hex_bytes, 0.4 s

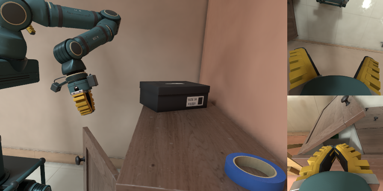R -174 176 571, 33 94 -10, 2 10 100, 0. L -712 -102 1098, 0 100 0, -100 0 9, 87. Camera 466, 1 20 98, 100 -5 0

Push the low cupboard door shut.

A59682A6D6D7762868FFF800800800800800800009
